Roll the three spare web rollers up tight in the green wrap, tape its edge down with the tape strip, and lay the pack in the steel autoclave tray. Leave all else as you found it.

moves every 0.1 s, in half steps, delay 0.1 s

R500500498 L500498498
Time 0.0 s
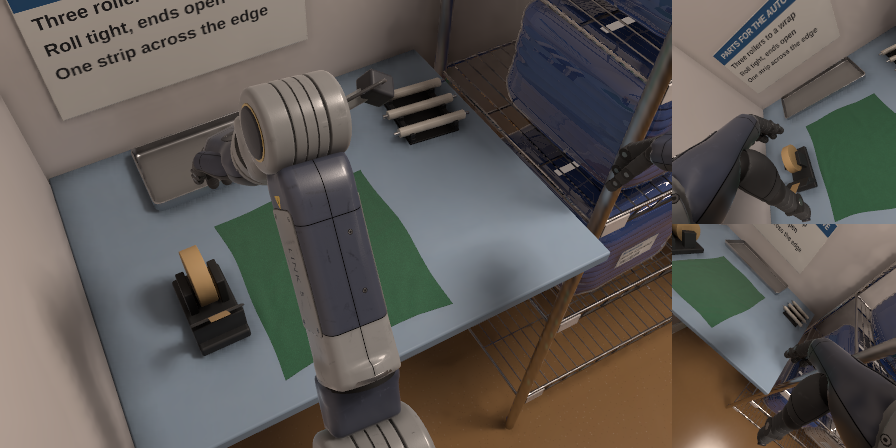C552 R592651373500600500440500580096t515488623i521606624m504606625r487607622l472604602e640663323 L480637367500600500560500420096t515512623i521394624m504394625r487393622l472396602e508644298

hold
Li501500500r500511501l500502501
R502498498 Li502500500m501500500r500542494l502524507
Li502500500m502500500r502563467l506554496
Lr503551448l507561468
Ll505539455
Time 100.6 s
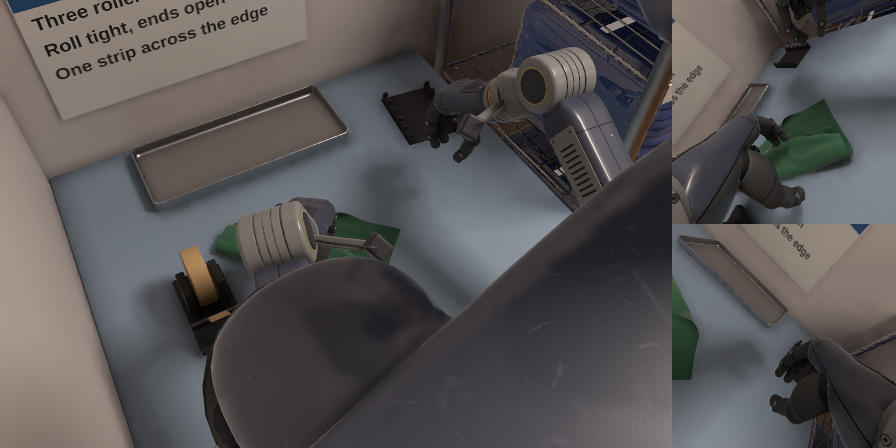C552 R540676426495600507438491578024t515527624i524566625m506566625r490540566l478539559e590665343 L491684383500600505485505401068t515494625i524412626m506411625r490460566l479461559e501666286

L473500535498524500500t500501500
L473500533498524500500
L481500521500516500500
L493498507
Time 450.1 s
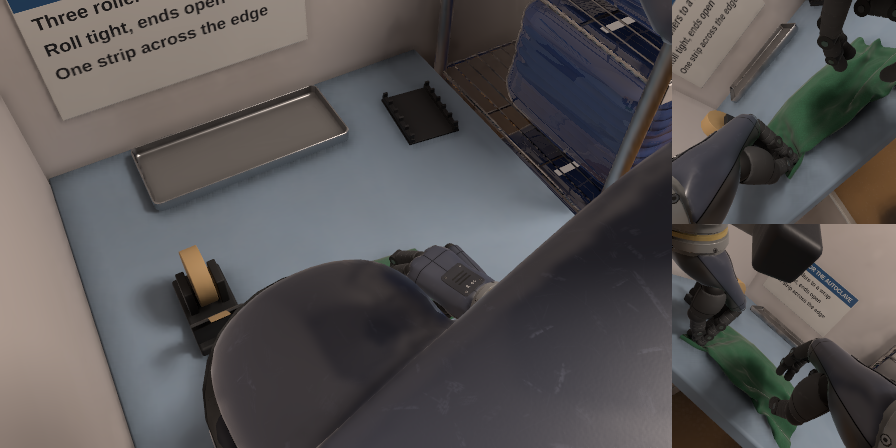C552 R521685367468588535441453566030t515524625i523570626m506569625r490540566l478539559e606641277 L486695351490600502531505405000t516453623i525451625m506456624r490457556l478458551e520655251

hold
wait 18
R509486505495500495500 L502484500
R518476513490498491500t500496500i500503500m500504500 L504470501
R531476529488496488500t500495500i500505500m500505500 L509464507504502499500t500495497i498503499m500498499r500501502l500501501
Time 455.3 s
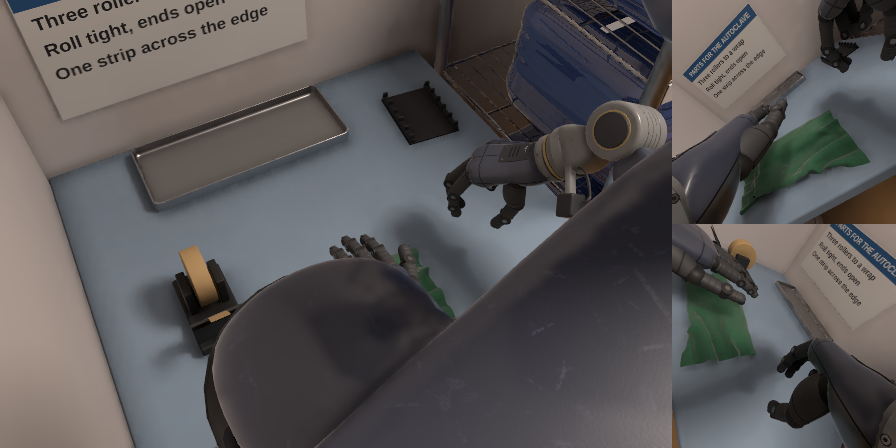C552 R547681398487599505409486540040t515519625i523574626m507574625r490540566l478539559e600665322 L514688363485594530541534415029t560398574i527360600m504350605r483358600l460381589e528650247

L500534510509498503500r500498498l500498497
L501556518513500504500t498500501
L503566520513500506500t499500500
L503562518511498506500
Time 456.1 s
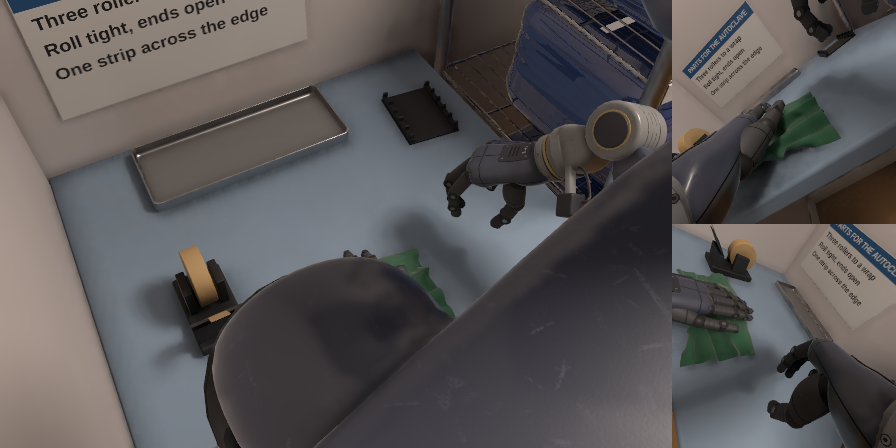C552 R547681398487599505409486540040t515519625i523574626m507574625r490540566l478539559e600665322 L514706369480590539540544420030t555396575i527357597m504347602r483355597l460378585e525654251

L502510498
L498508502
L494506515
L490502526
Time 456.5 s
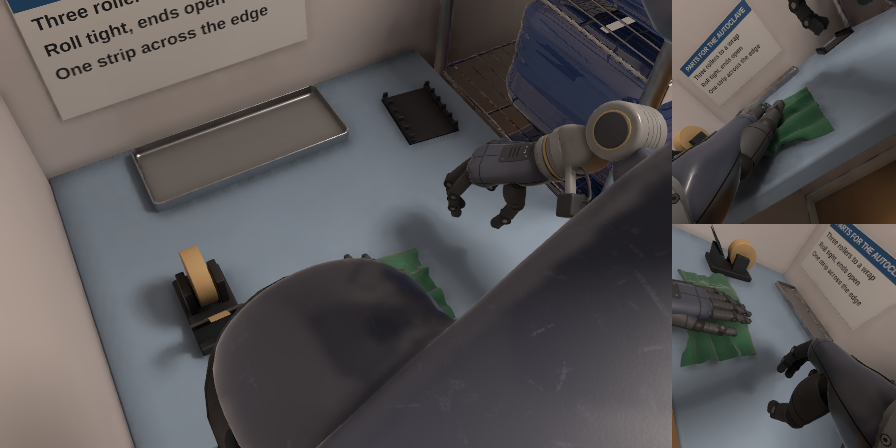C552 R547681398487599505409486540040t515519625i523574626m507574625r490540566l478539559e600665322 L514709369480590539540544420030t555396575i527356596m504347602r483355597l460378585e524654252

L487500531
L489500530502500500500
L489500530
L487500531l500500501
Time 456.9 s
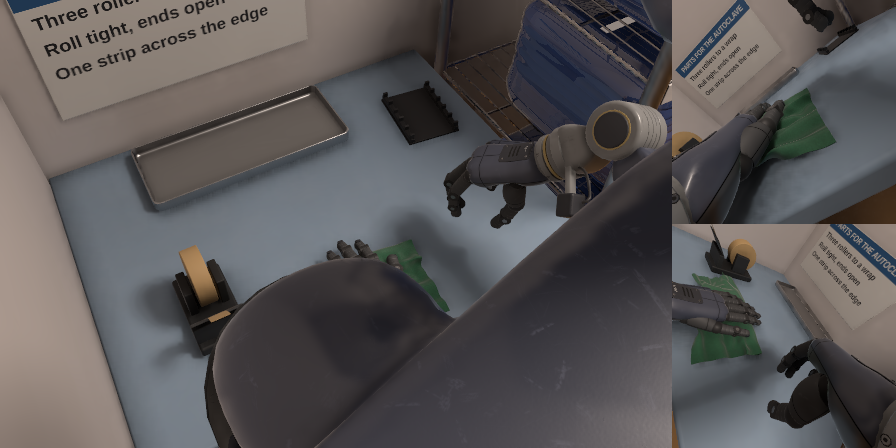C552 R547681398487599505409486540040t515519625i523574626m507574625r490540566l478539559e600665322 L511709377480590540540545420030t555396575i527356596m504347602r483355597l460377585e522658259

L489498530
L490498526
L494500513
hold
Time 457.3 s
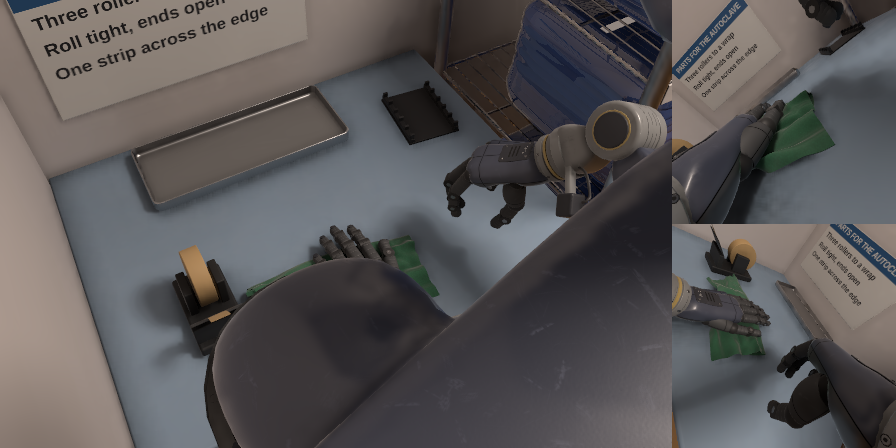C552 R547681398487599505409486540040t515519625i523574626m507574625r490540566l478539559e600665322 L509709383480590540540545420030t555396574i527356596m504347602r483355597l460377585e519661264

Ll500500499
hold
Ll500501500
Lt501500500
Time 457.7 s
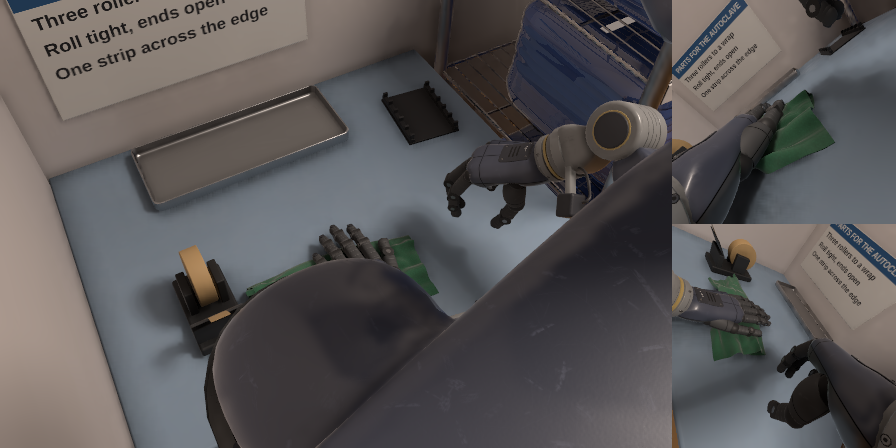C552 R547681398487599505409486540040t515519625i523574626m507574625r490540566l478539559e600665322 L509709383480589540540545420030t555396574i527356596m504347602r483355597l460377584e519661264

Ll500500501
hold
hold
hold
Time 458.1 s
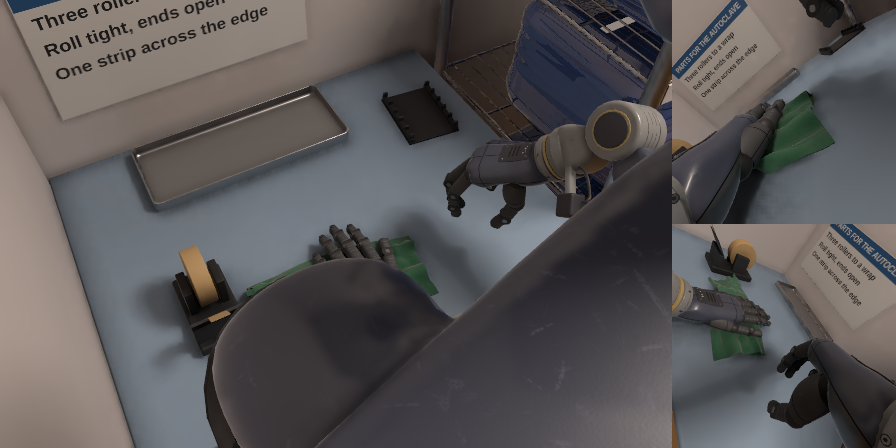C552 R547681398487599505409486540040t515519625i523574626m507574625r490540566l478539559e600665322 L509709383480589540540545420030t556396574i527356596m504347602r483355597l460377585e519661264

hold
hold
L500502502504500497500t499500500l500500499
L503506504507500495500
L503508504507502495500l500501500
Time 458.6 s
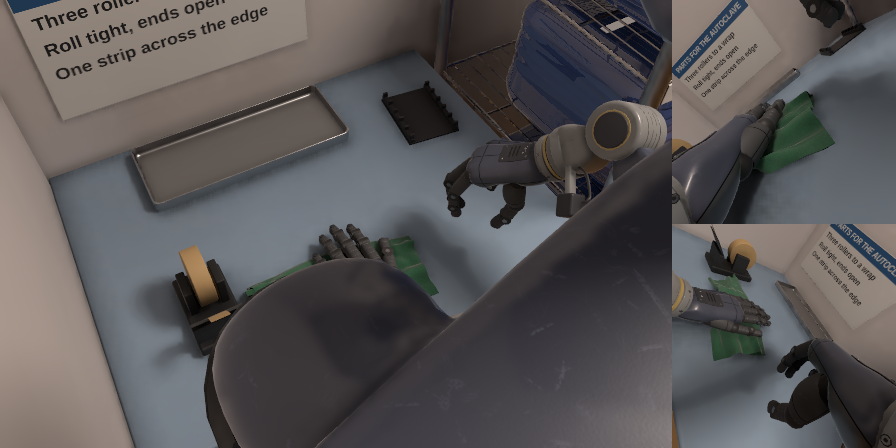C552 R547681398487599505409486540040t515519625i523574626m507574625r490540566l478539559e600665322 L509709383481589541541545421029t556396574i527356596m504347602r483355597l460377585e519661264

L501508506505502493500t500500501
L498506513503500495500l501502503
L494506521t500501501l501503504
L490506526502500500500
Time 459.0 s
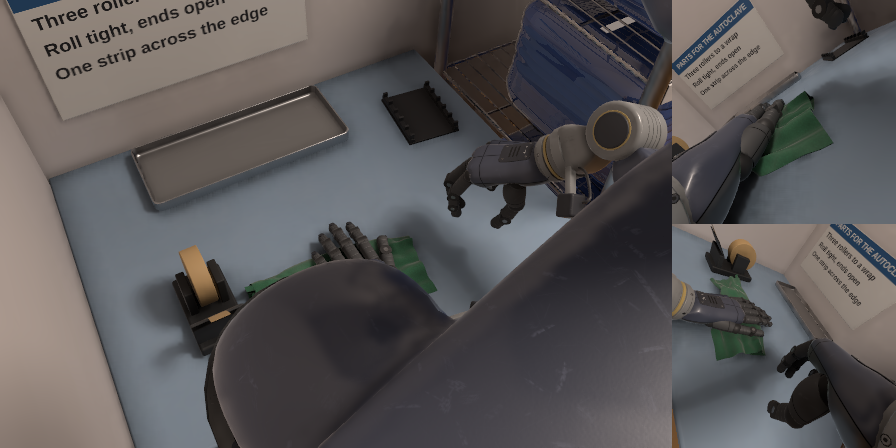C552 R547681398487599505409486540040t515519625i523574626m507574625r490540566l478539559e600665322 L509710386484588546542548423029t556396574i527356596m504347602r483355597l460376584e516662267

L488506526
L488506526502498502500
L490506522t499500502l500501502
L494506513t498500502l500500501
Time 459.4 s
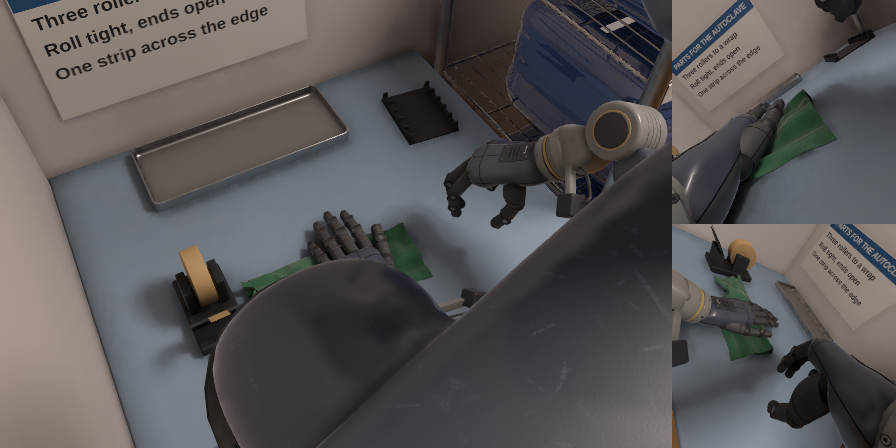C552 R547681398487599505409486540040t515519625i523574626m507574625r490540566l478539559e600665322 L507710392484587547542550424030t556396573i527356596m504347602r483355597l461378586e511664271

Lt496500502
Ll500500501
Lt497500501l500502502
Lt497499500
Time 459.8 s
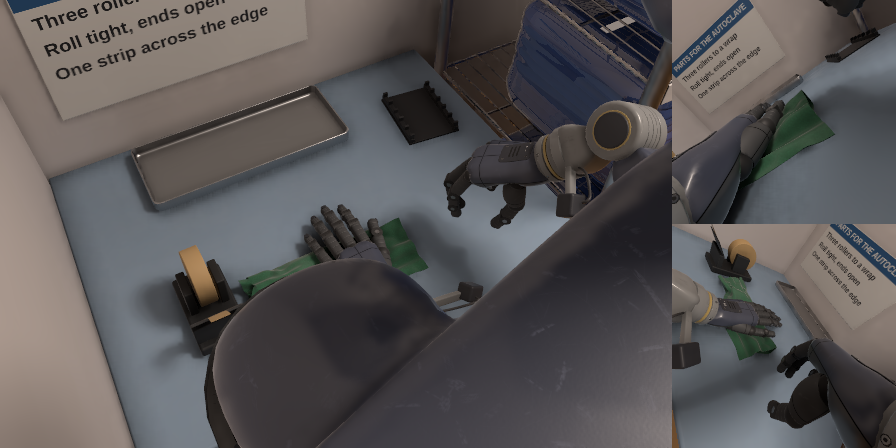C552 R547681398487599505409486540040t515519625i523574626m507574625r490540566l478539559e600665322 L506710394483586547542550424030t554397575i527356596m504347602r483355597l460375583e509665274

Lt497499500
Ll500504504
Lt499499500l500501501
Lt500499499
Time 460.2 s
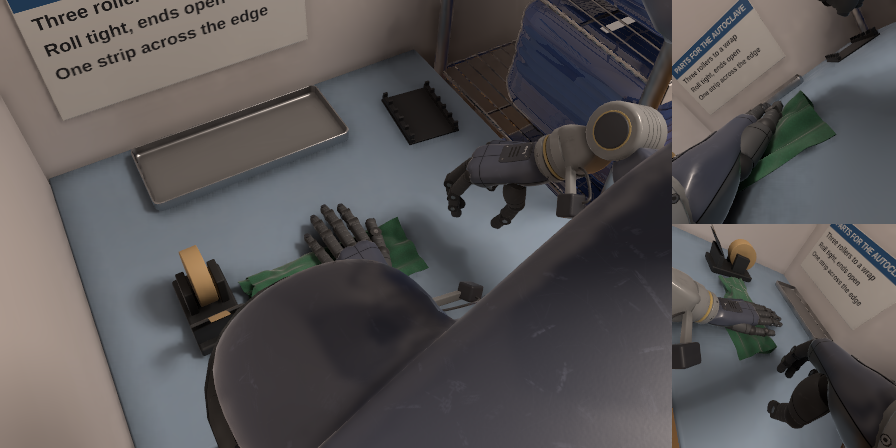C552 R547681398487599505409486540040t515519625i523574626m507574625r490540566l478539559e600665322 L506710394482586547541550424029t552396575i527356596m504347602r483355597l460377586e509665274

Lt502500499l499499498
Ll500501500
Lt503501500l499501500
Ll500504503
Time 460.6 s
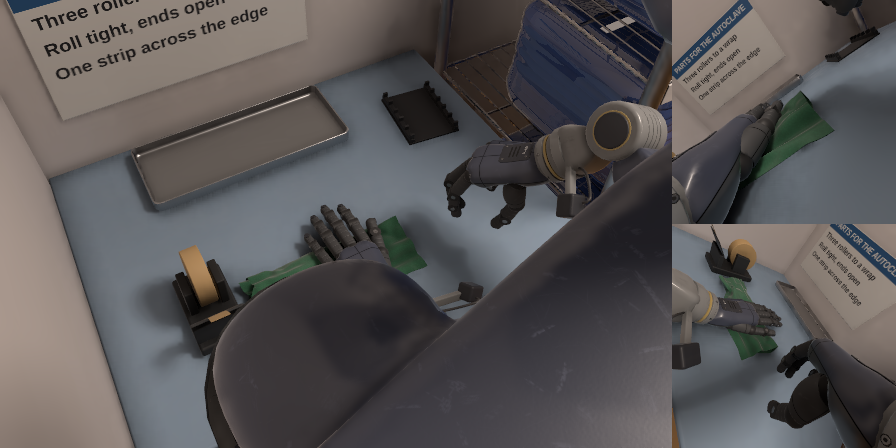C552 R547681398487599505409486540040t515519625i523574626m507574625r490540566l478539559e600665322 L506710394482586547541550424029t553395574i527356596m504347602r483355597l460376585e509665274

Ll500504502
Ll499499497
Ll499499497
Ll499499497
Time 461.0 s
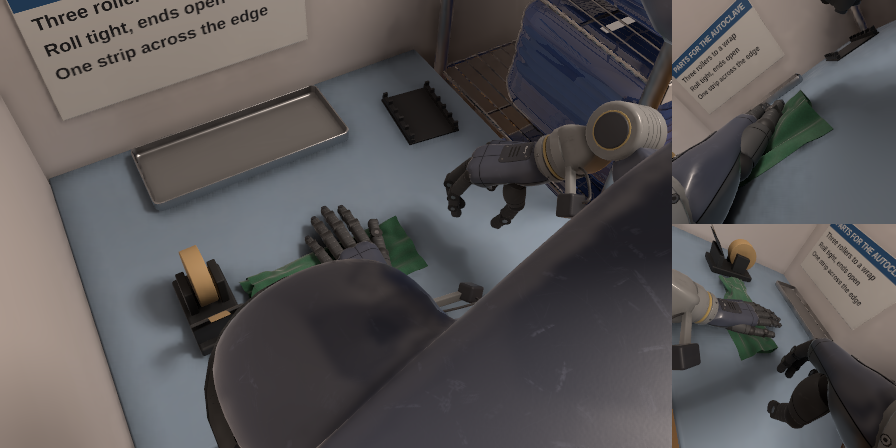C552 R547681398487599505409486540040t515519625i523574626m507574625r490540566l478539559e600665322 L506711393482587547541550424029t555396574i527356596m504347602r483355597l460379586e509665274

Ll500500501
hold
hold
Ll501501502
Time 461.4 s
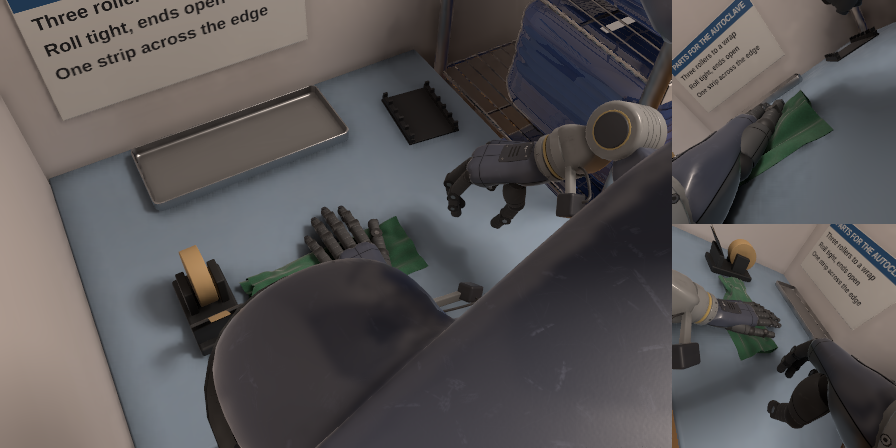C552 R547681398487599505409486540040t515519625i523574626m507574625r490540566l478539559e600665322 L506711394483587547542549424029t555396574i527356596m504347602r483355597l459376584e509665274

Lt500501501
hold
hold
Ll500502502
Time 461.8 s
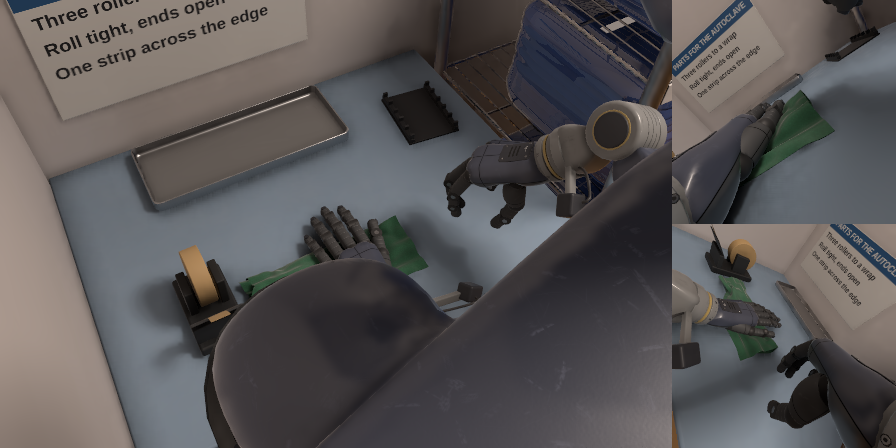C552 R547681398487599505409486540040t515519625i523574626m507574625r490540566l478539559e600665322 L506711394483587547542550424030t555396575i527356596m504347602r483355597l460376584e509665274

hold
Lt501500500l500502502
hold
Ll500501502
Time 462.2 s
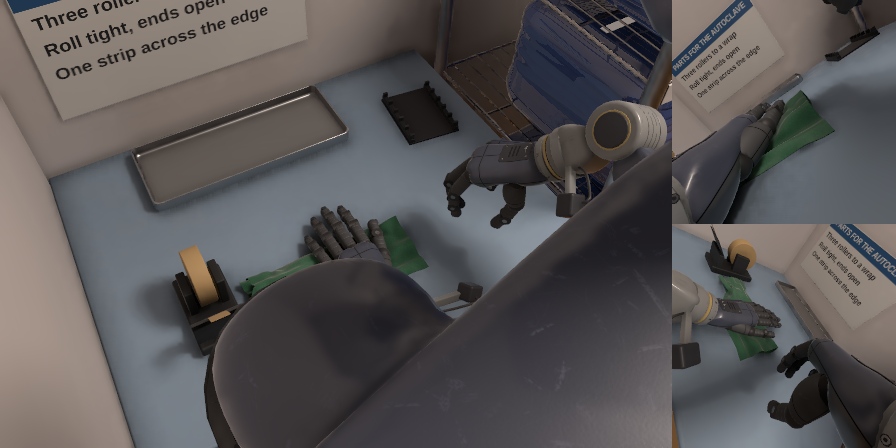C552 R547681398487599505409486540040t515519625i523574626m507574625r490540566l478539559e600665322 L506711394483587547542550424030t556397575i527356596m504347602r483355597l460377585e509665274

Ll500501502
hold
Lt499499500
Ll500502502
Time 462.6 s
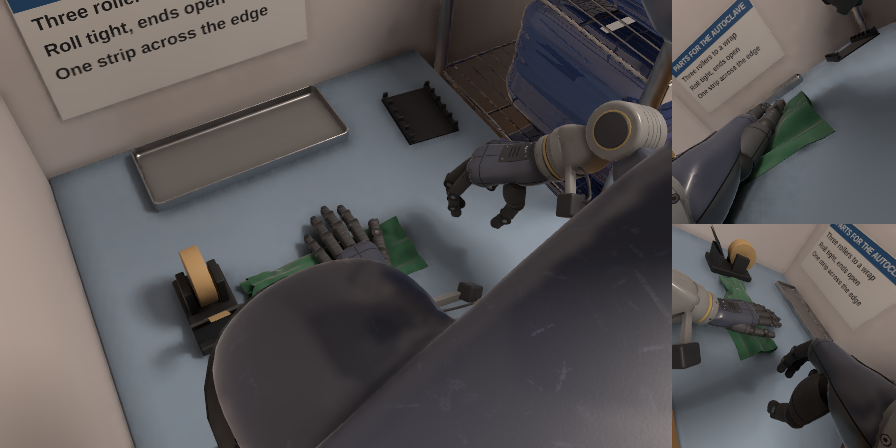C552 R547681398487599505409486540040t515519625i523574626m507574625r490540566l478539559e600665322 L506710394482586547542550424030t556397575i527356596m504347602r483355597l460376584e509665274

Ll500501501
Ll500502502
Ll500502502
Ll500503503
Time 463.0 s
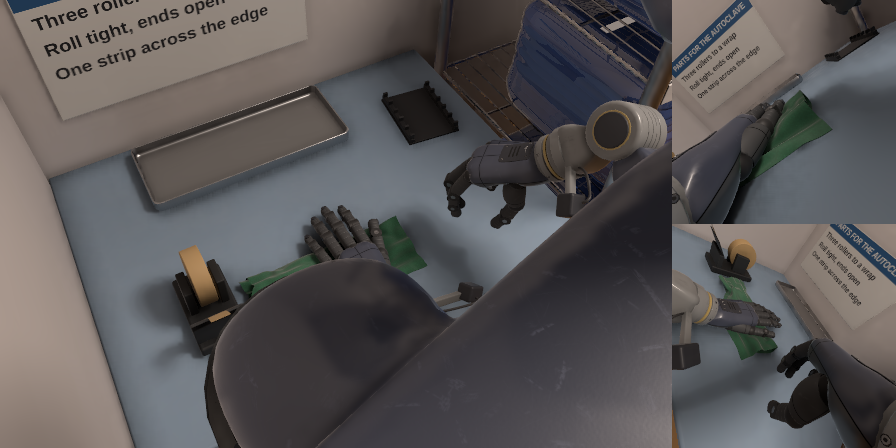C552 R547681398487599505409486540040t515519625i523574626m507574625r490540566l478539559e600665322 L506711394483587547542550424029t556396574i527356596m504347602r483355597l460376584e509665274

hold
hold
hold
hold
hold
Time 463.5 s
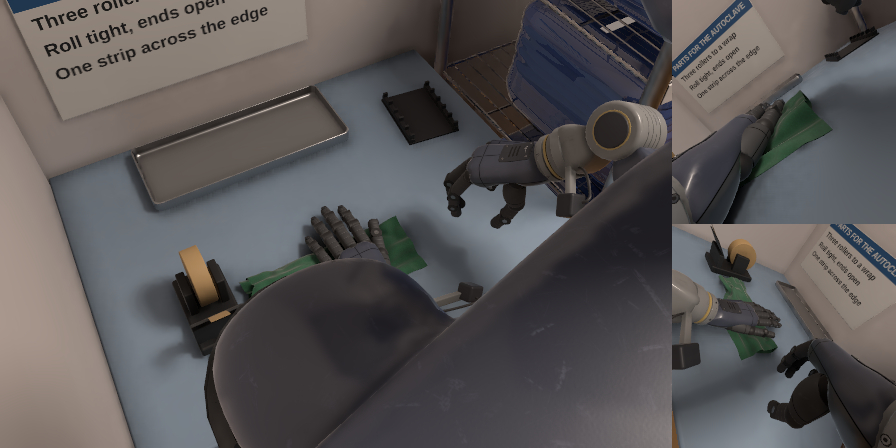C552 R547681398487599505409486540040t515519625i523574626m507574625r490540566l478539559e600665322 L506711394483587547542550424029t556396574i527356596m504347602r483355597l460378586e509665274

hold
L497502509
L493502517
L492504522l500500501
L492504522
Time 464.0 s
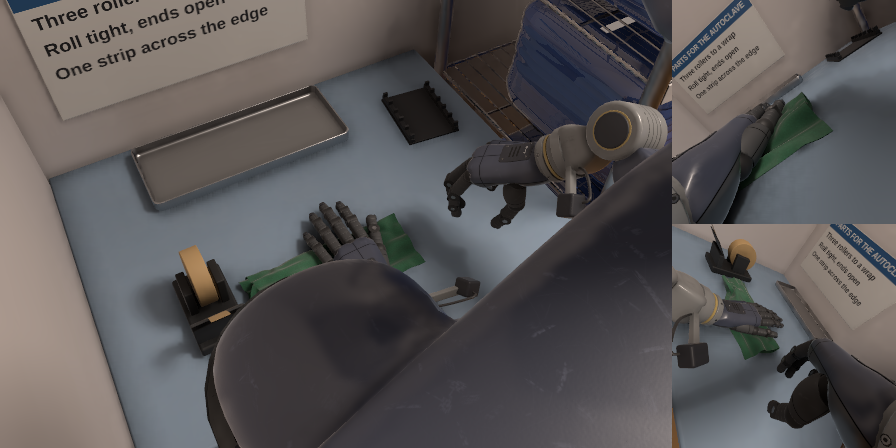C552 R547681398487599505409486540040t515519625i523574626m507574625r490540566l478539559e600665322 L505711396483586547542550424029t556396574i527356596m504347602r483355597l460378586e506665276

L496504513l500500501
L499506504l501503503
Ll501504504
Ll500502502
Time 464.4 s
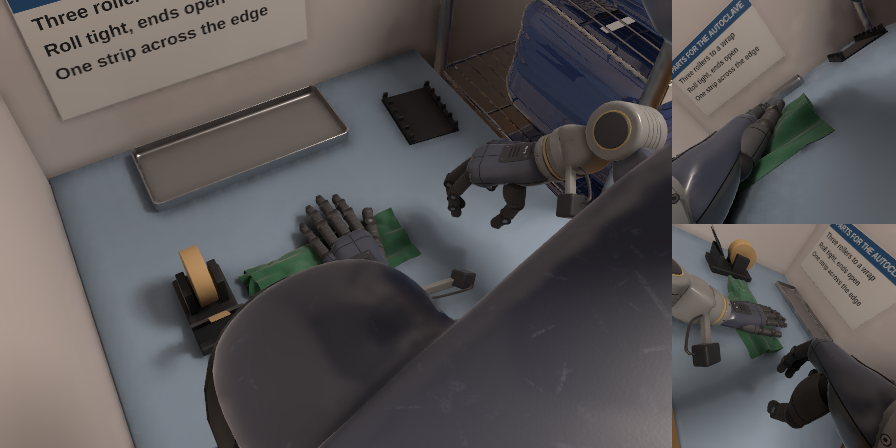C552 R547681398487599505409486540040t515519625i523574626m507574625r490540566l478539559e600665322 L504710399482586547541550424029t556396574i527356596m504347602r483355597l460377585e502666280

Ll500501500
hold
Ll500501500
Ll500500498
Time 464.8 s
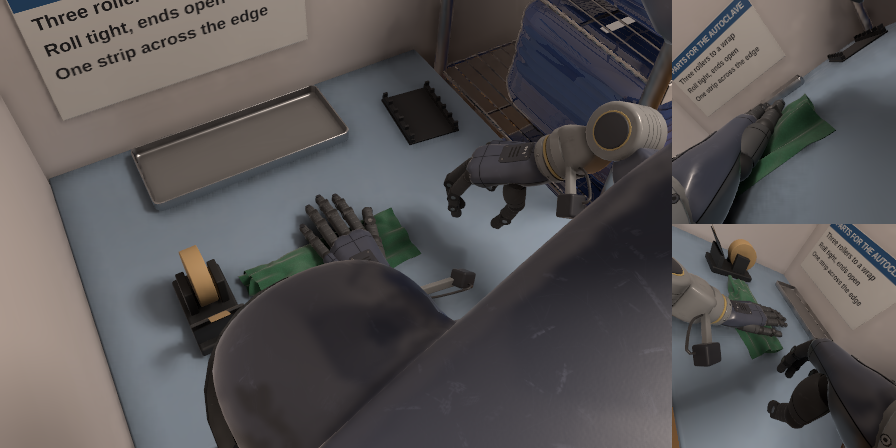C552 R547681398487599505409486540040t515519625i523574626m507574625r490540566l478539559e600665322 L504710399481586547541550424029t556396574i527356596m504347602r483355597l460378587e502666280

Ll500500499
Ll500500498
L501508506l500499497
L496508515l499499496
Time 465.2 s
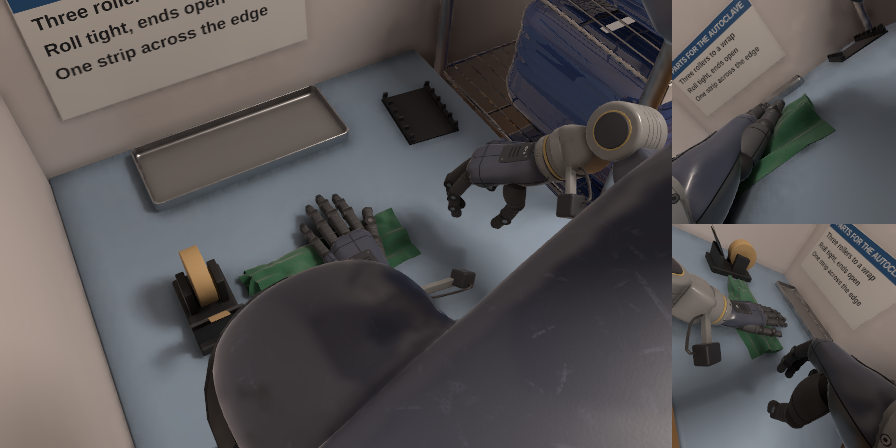C552 R547681398487599505409486540040t515519625i523574626m507574625r490540566l478539559e600665322 L504710399482586547541550424029t556396574i527356596m504347602r483355597l460378586e502666280

L493508519l499498495
L494506521l499499496
L494500515l500500499
Ll501501503
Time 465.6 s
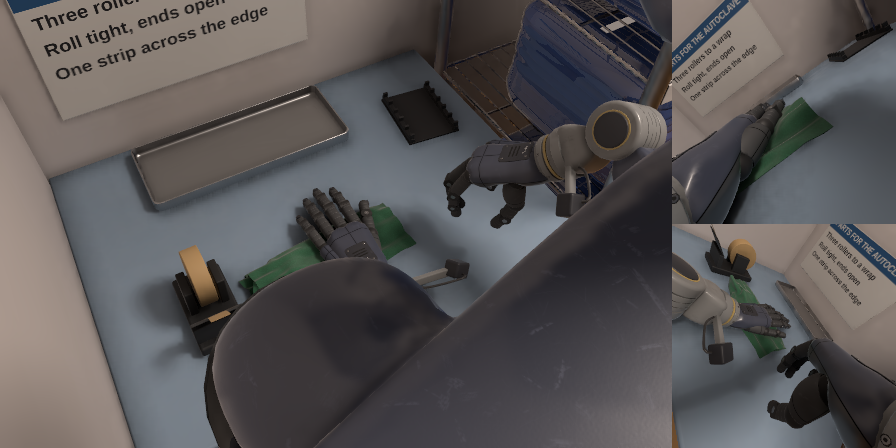C552 R547681398487599505409486540040t515519625i523574626m507574625r490540566l478539559e600665322 L502711403483587547542549424029t556396574i527356596m504347602r483355597l459376581e497666285

hold
Ll500500502
Ll500501501
hold
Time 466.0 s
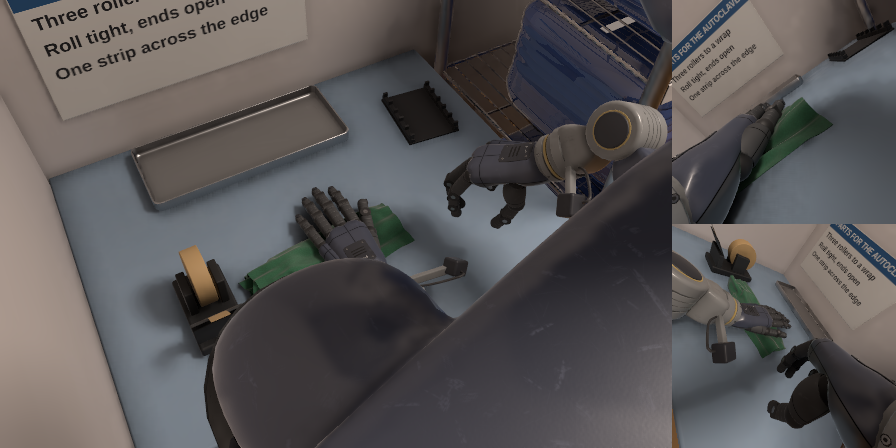C552 R547681398487599505409486540040t515519625i523574626m507574625r490540566l478539559e600665321 L502710403483587547542549424029t556396574i527356596m504347602r483355597l460376584e496666286

Ll500502502
hold
hold
L500500502500500498500
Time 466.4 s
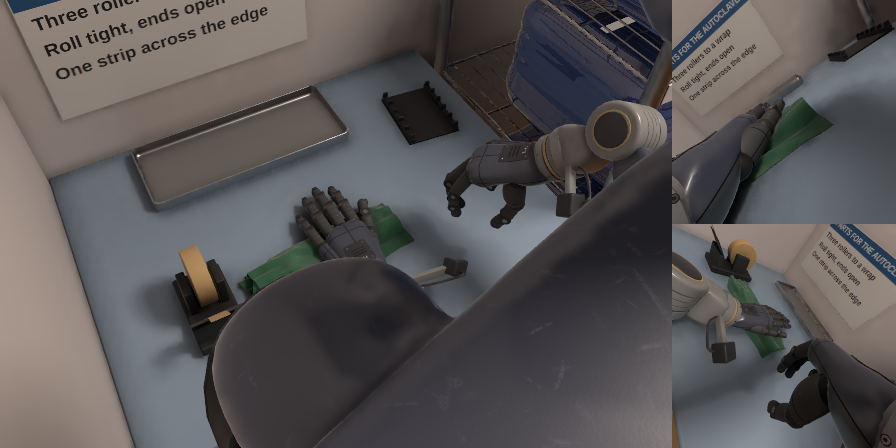C552 R547681398487599505409486540040t515519625i523574626m507574625r490540566l478539559e600665322 L502711403483587547542549424029t556396574i527356596m504347602r483355597l460377585e496666286

L499500504498502498500
L496500511498502498500e479498518
L493500517
L491500520
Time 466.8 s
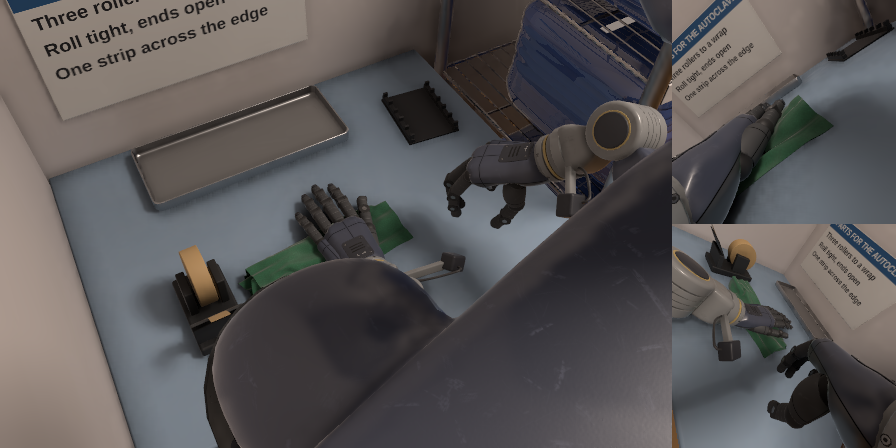C552 R547681398487599505409486540040t515519625i523574626m507574625r490540566l478539559e600665322 L502711405484588546542548423029t556396574i527356596m504347602r483355597l460378586e494666288

L495500519
L496500511l500499500
L498500502
hold
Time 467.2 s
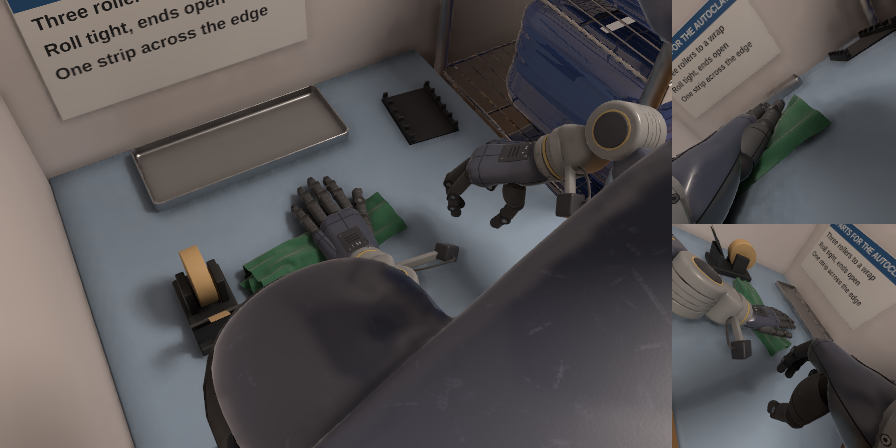C552 R547681398487599505409486540040t515519625i523574626m507574625r490540566l478539559e600665321 L500710409484588545542548423029t556396574i527356596m504347602r483355597l460377585e490665293

hold
Ll500500499
hold
Ll500500499
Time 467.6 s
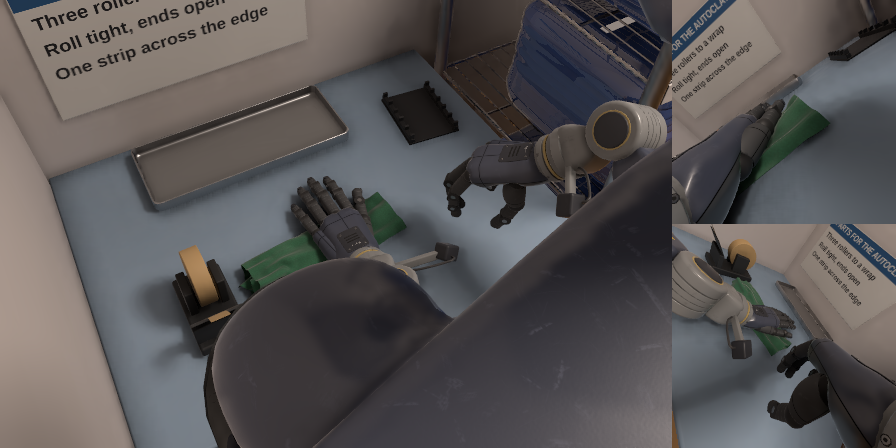C552 R547681398487599505409486540040t515519625i523574626m507574625r490540566l478539559e600665321 L500711409484588545542548423029t556396574i527356596m504347602r483355597l460377585e490665293

hold
Ll500500501
hold
hold
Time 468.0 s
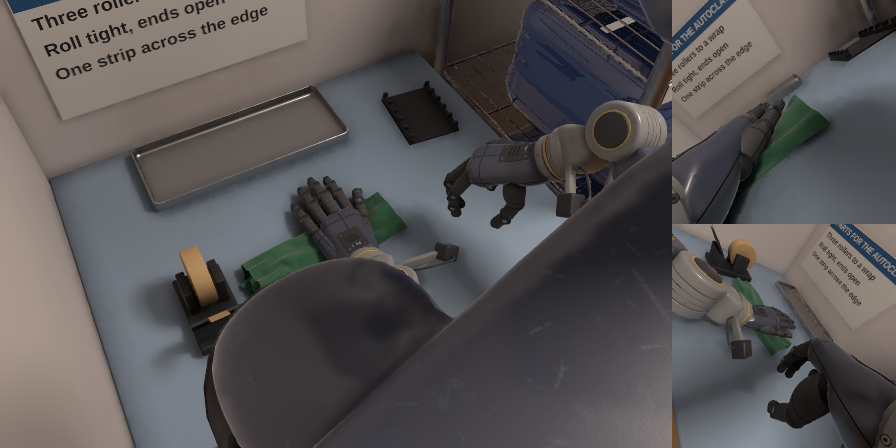C552 R547681398487599505409486540040t515519625i523574626m507574625r490540566l478539559e600665321 L500711409484588545542548423029t556396574i527356596m504347602r483355597l460377585e490665293

hold
hold
Lt499500500
Ll500500499
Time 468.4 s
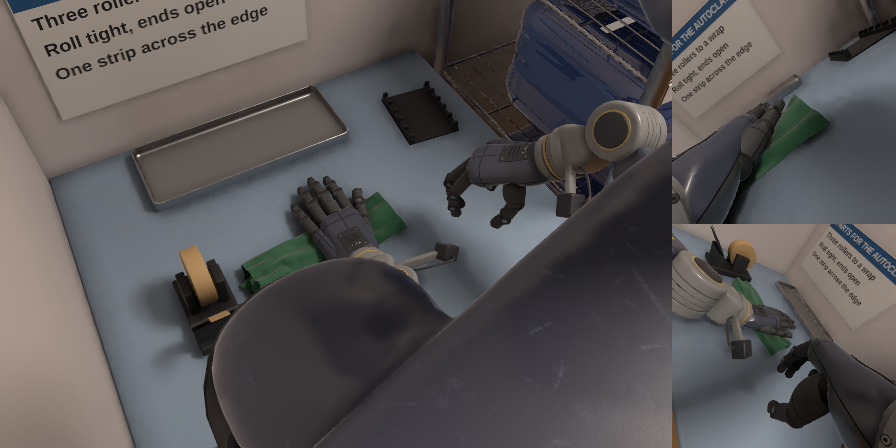C552 R547681398487599505409486540040t515519625i523574626m507574625r490540566l478539559e600665321 L500711409484588545542548423029t555396574i527356596m504347602r483355597l460377585e490665293

hold
hold
Lt501500500
Ll500500501
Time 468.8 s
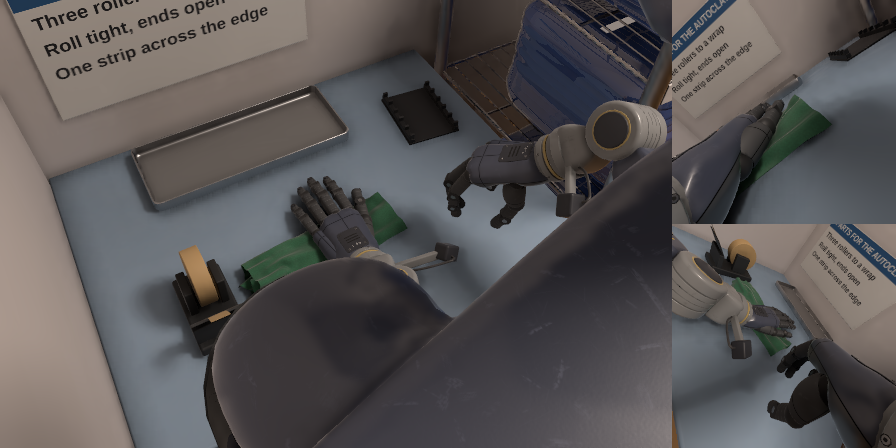C552 R547681398487599505409486540040t515519625i523574626m507574625r490540566l478539559e600665321 L500711409484588545542548423029t555396574i527356596m504347602r483355597l460377584e490665293

L500494498
L500486498
L501468492500500500500l500500499
L505452479498500502500l500499498
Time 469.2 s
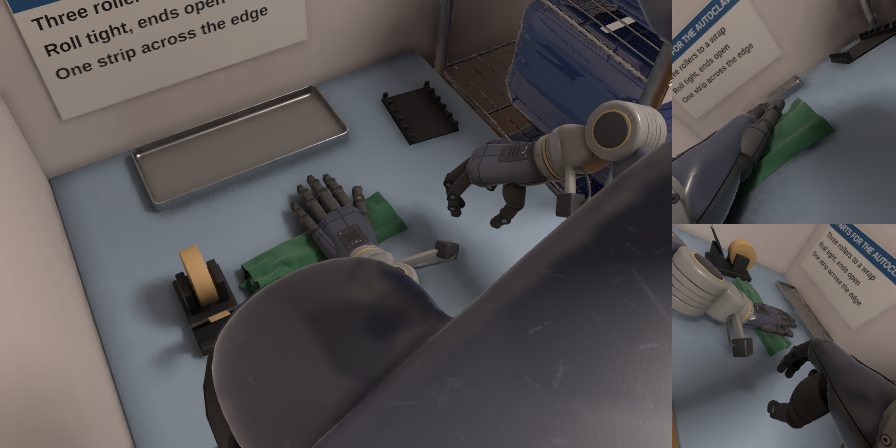C552 R547681398487599505409486540040t515519625i523574626m507574625r490540566l478539559e600665321 L500707408484588545542547423029t556396574i527356596m504347602r483355597l460377585e491665291

L516462453496500503500l500500499
L526482427496500503500l500500501
L530492414499500504500
R502498498 L531496409
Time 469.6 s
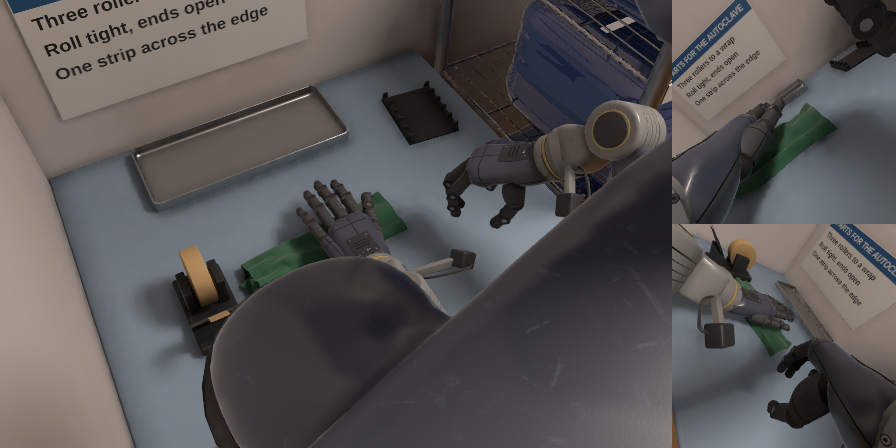C552 R547681398487599505409486540040t515519625i523574626m507574625r490540566l478539559e600665321 L504702397483588543541546422029t556396574i527356596m504347602r483355597l460376584e503666279

L531498407498500502500
L531500407496500503500
L531500409496498503500
L530500412496498503500
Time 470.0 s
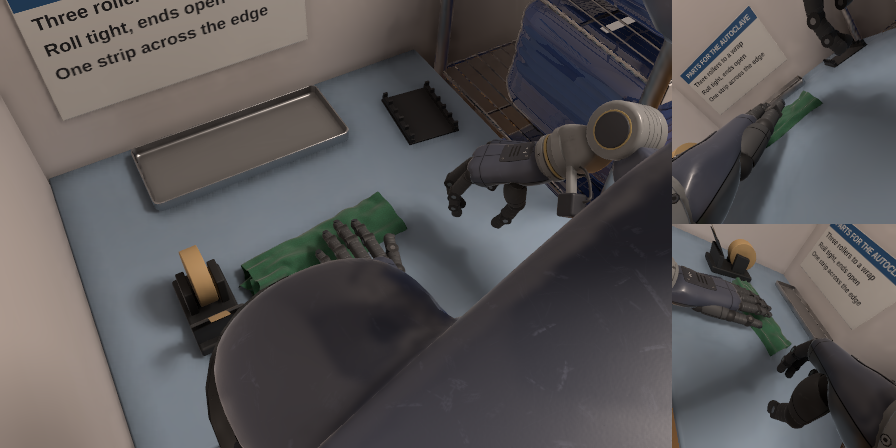C552 R547681398487599505409486540040t515519625i523574626m507574625r490540566l478539559e600665322 L511701377481589542540546421029t556396574i527356596m504347602r483355597l460377585e525657259

L520500440498500502500
L508500476
hold
hold
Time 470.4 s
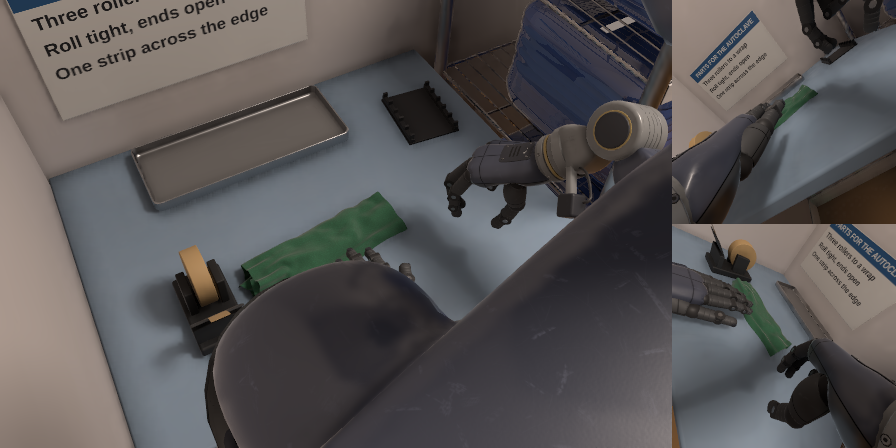C552 R547680398487599505409486540040t515519625i523574626m507574625r490540566l478539559e599665322 L515701366480589541540546421029t556396574i527356596m504347602r483355597l460377585e527651248

hold
hold
hold
L502500498
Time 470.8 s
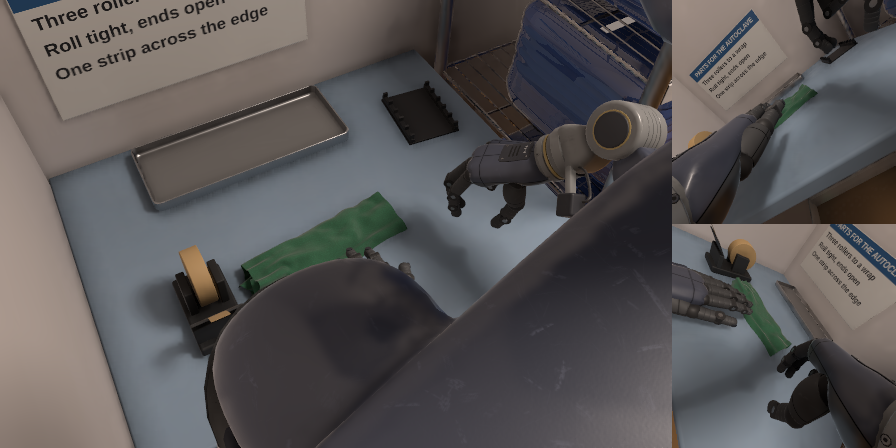C552 R547681398487599505409486540040t515519625i523574626m507574625r490540566l478539559e600665322 L515701367480589541540546420029t556396574i527356596m504347602r483355597l460377585e527651248

hold
hold
L484504525502500500500
L468506552504500499500
L462506561
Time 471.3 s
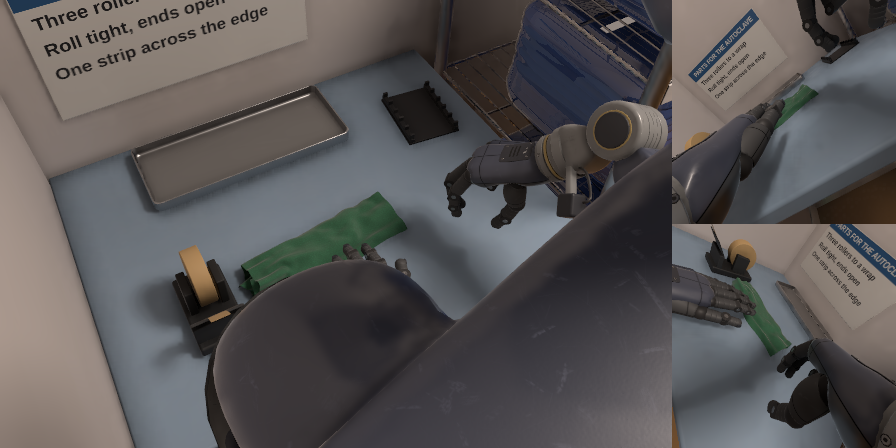C552 R547681398487599505409486540040t515519625i523574626m507574625r490540566l478539559e600665322 L513702370480589542540546421029t556396574i527356596m504347602r483355597l460377585e526652250

L463508559504502499500
L465508557
L470508550504500497500
L477514534
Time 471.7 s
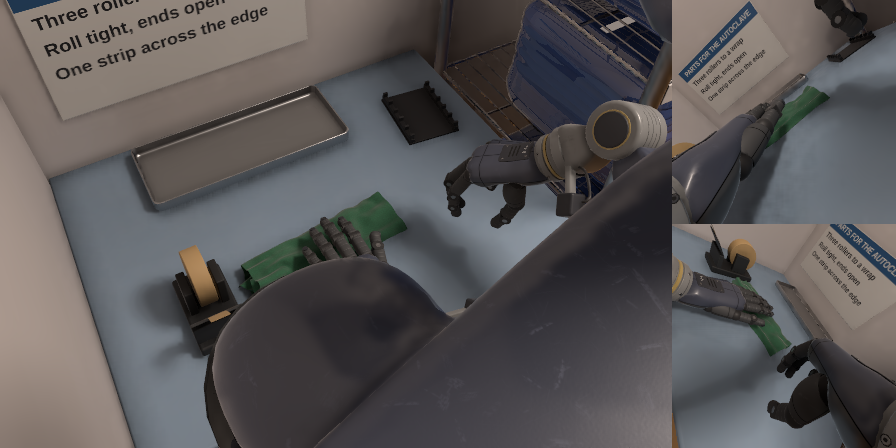C552 R547681398487599505409486540040t515519625i523574626m507574625r490540566l478539559e600665322 L505704384481588544540548422029t556396574i527356596m504347602r483355597l460377585e521660261

L487522518502500500500
L495522507
L500518500
L502510498
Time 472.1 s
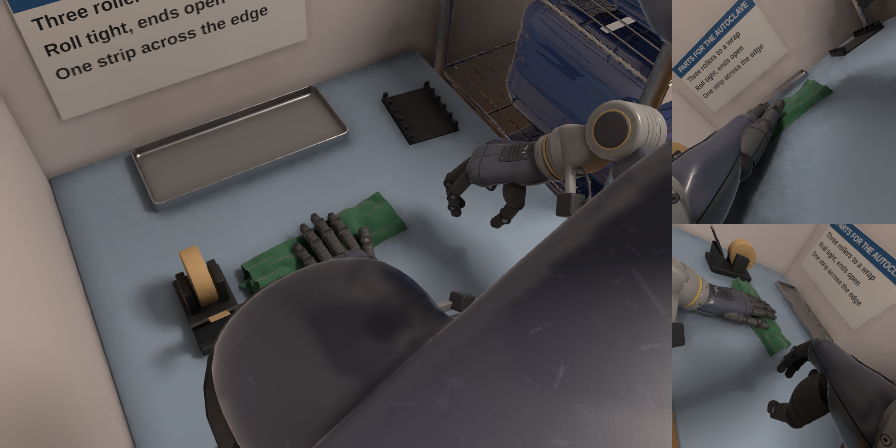C552 R547681398487599505409486540040t515519625i523574626m507574625r490540566l478539559e600665322 L502709388481588545540548422029t556396574i527356596m504347602r483355597l460377585e516663267

hold
hold
Li500501501l500501500
hold
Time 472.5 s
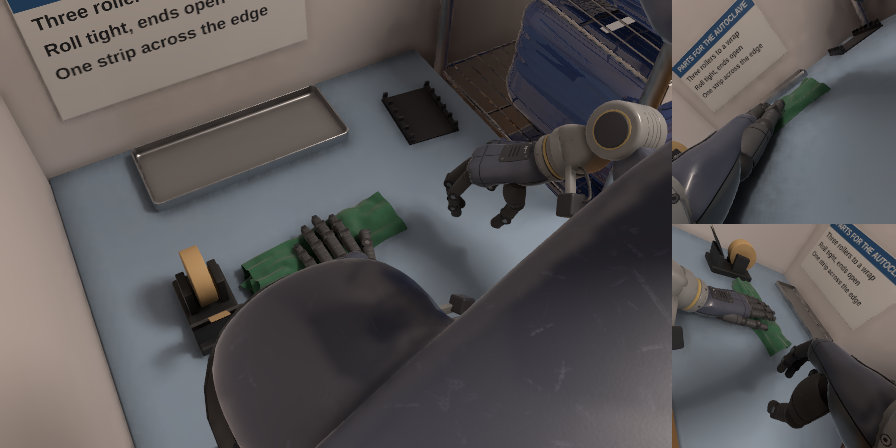C552 R547681398487599505409486540040t515519625i523574626m507574625r490540566l478539559e600665322 L502709388481587545540549422030t556396574i527356596m504347602r483355597l460376585e516663267

Ll500501499
hold
Li500501502
L500502498l501502502
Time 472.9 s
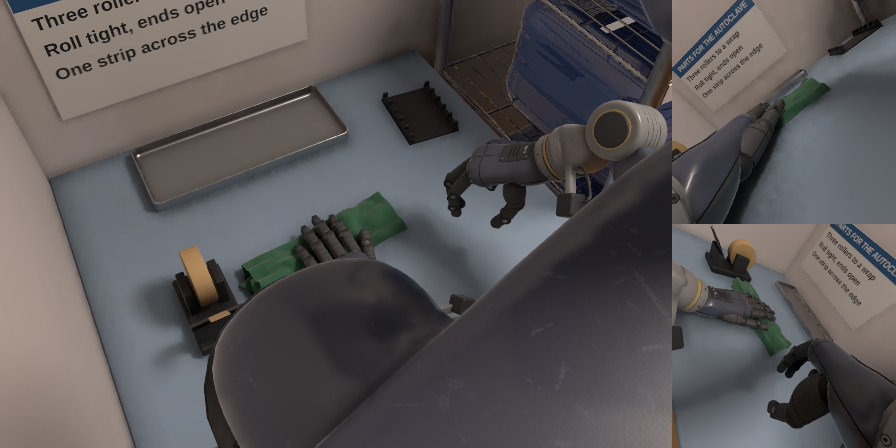C552 R547681398487599505409486540040t515519625i523574626m507574625r490540566l478539559e600665322 L502709388481587545540549422030t556396574i527356596m504347602r483355597l460377584e516663267

L500504498l501502503
L500506498
L497508505l500502504
L492508512i500502502r500501501l500502503
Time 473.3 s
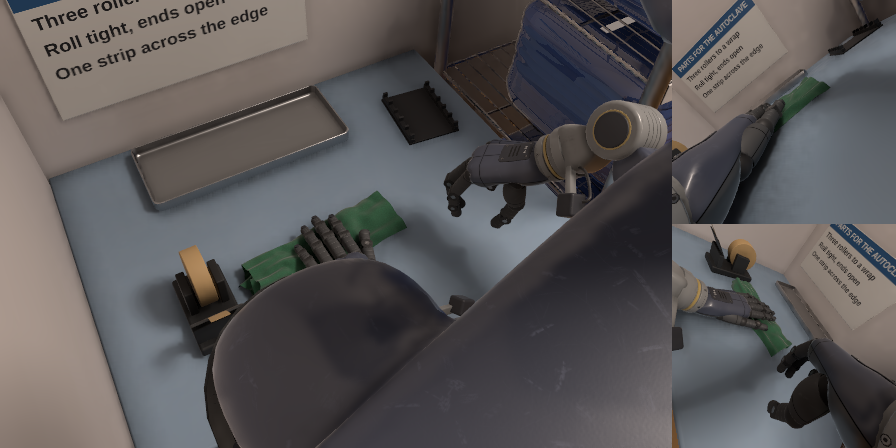C552 R547681398487599505409486540040t515519625i523574626m507574625r490540566l478539559e600665322 L502710388481587545540549422030t556396574i527355596m504347602r483355596l460377584e516663267

L491506516
L491506518i501503503r500501502l500501502
L489506520r500500501
L489506518i501503503
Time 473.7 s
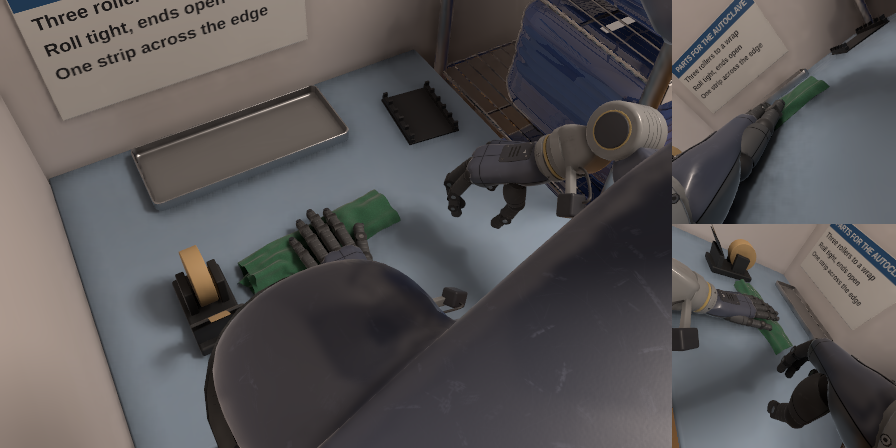C552 R547681398487599505409486540040t515519625i523574626m507574625r490540566l478539559e600665322 L499709392480586546539550423031t556396574i527354594m504346601r482353595l460375583e512664271

L501496504500502502500i500501502r500501501l499500500
Ll500501502
Li499500499l500499499
hold
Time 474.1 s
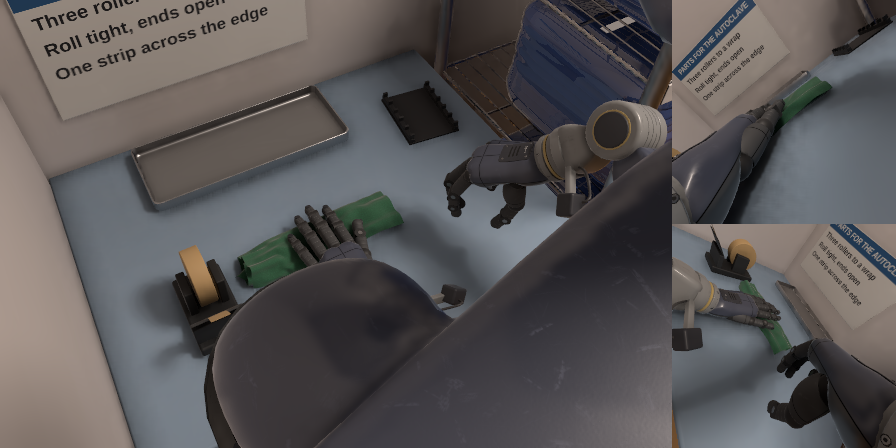C552 R547681398487599505409486540040t515519625i523574626m507574625r490540566l478539559e600665322 L499709392479586546539551423029t556396574i527357598m504347602r482355598l460377586e512664271

hold
Li500501500
Li500500499l500500499
hold
